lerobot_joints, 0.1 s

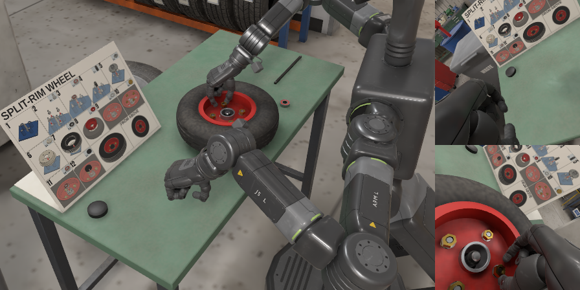R joints 110 34 -110 111 -112 49 -127, 488 -44 82, 0 0 -100, 82 57 0, 11, tips 9 27 124, 15 61 125, 6 44 74, -10 40 66, -21 39 60. L joints 101 100 -79 125 82 -71 28, 373 421 169, 0 0 -100, -100 0 0, 9, tips 18 -30 106, 18 -65 108, 6 -43 74, -10 -40 66, -22 -39 59. Torso joints 249. Base. Camera 41 1039 940, 29 -69 -66, -92 -39 0
{"right_j1.pos": 109.6, "right_j2.pos": 34.2, "right_j3.pos": -109.9, "right_j4.pos": 110.8, "right_j5.pos": -112.2, "right_j6.pos": 48.8, "right_j7.pos": -126.8, "right_grip.pos": 11, "right_thumb_x.pos": 9.4, "right_thumb_y.pos": 26.9, "right_thumb_z.pos": 124.4, "right_index_x.pos": 15.5, "right_index_y.pos": 61.4, "right_index_z.pos": 125.0, "right_middle_x.pos": 6.3, "right_middle_y.pos": 43.7, "right_middle_z.pos": 74.1, "right_ring_x.pos": -9.8, "right_ring_y.pos": 40.1, "right_ring_z.pos": 66.1, "right_little_x.pos": -21.3, "right_little_y.pos": 39.3, "right_little_z.pos": 59.9, "left_j1.pos": 101.1, "left_j2.pos": 99.7, "left_j3.pos": -79.3, "left_j4.pos": 125.5, "left_j5.pos": 82.3, "left_j6.pos": -71.2, "left_j7.pos": 27.5, "left_grip.pos": 10, "left_thumb_x.pos": 17.6, "left_thumb_y.pos": -29.5, "left_thumb_z.pos": 106.2, "left_index_x.pos": 17.9, "left_index_y.pos": -64.6, "left_index_z.pos": 107.7, "left_middle_x.pos": 6.4, "left_middle_y.pos": -43.3, "left_middle_z.pos": 74.0, "left_ring_x.pos": -9.8, "left_ring_y.pos": -40.4, "left_ring_z.pos": 66.2, "left_little_x.pos": -21.5, "left_little_y.pos": -38.8, "left_little_z.pos": 59.4, "t1.pos": 248.6, "forward.pos": 0.0, "left.pos": 0.0, "turn_left.pos": 0.0}

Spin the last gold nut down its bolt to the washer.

{"right_j1.pos": 110.5, "right_j2.pos": 33.6, "right_j3.pos": -110.7, "right_j4.pos": 113.2, "right_j5.pos": -113.8, "right_j6.pos": 49.0, "right_j7.pos": -123.1, "right_grip.pos": 8, "right_thumb_x.pos": 15.6, "right_thumb_y.pos": 30.7, "right_thumb_z.pos": 124.1, "right_index_x.pos": 15.5, "right_index_y.pos": 62.9, "right_index_z.pos": 124.9, "right_middle_x.pos": 6.8, "right_middle_y.pos": 43.8, "right_middle_z.pos": 74.0, "right_ring_x.pos": -9.9, "right_ring_y.pos": 40.2, "right_ring_z.pos": 66.0, "right_little_x.pos": -21.1, "right_little_y.pos": 38.8, "right_little_z.pos": 59.5, "left_j1.pos": 101.1, "left_j2.pos": 99.7, "left_j3.pos": -79.4, "left_j4.pos": 125.5, "left_j5.pos": 82.3, "left_j6.pos": -71.1, "left_j7.pos": 27.5, "left_grip.pos": 10, "left_thumb_x.pos": 17.5, "left_thumb_y.pos": -29.9, "left_thumb_z.pos": 106.3, "left_index_x.pos": 17.9, "left_index_y.pos": -63.7, "left_index_z.pos": 107.7, "left_middle_x.pos": 6.4, "left_middle_y.pos": -43.3, "left_middle_z.pos": 74.2, "left_ring_x.pos": -9.9, "left_ring_y.pos": -40.3, "left_ring_z.pos": 65.6, "left_little_x.pos": -21.5, "left_little_y.pos": -39.0, "left_little_z.pos": 58.7, "t1.pos": 249.0, "forward.pos": 0.0, "left.pos": 0.0, "turn_left.pos": 0.0}
